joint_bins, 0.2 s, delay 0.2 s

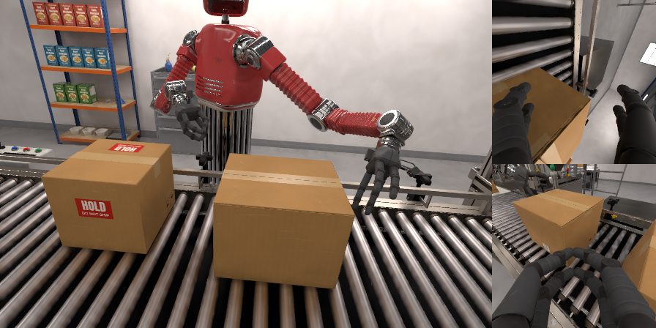R joints 38 -3 -65 102 43 -55 84, 343 307 270, 8 88 -47, 100 -10 0, 0, tips 18 -7 147, 18 5 147, -18 6 147, -18 -6 147. L joints -30 46 78 70 -101 68 -33, 202 882 245, 75 27 -60, 45 46 77, 126, tips 18 74 147, 18 -74 147, -18 -74 147, -18 74 147. Torso joints 607. Camera 840 1116 622, -60 -67 -44, -76 65 5

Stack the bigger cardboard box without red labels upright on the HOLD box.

129 128 128 128 128 127 128 0 128 128 128 128 128 128 128 128 128 128 128 128 122 129 127 128 134 124 129 255 128 128 128 128 128 128 128 128 128 128 128 128 114
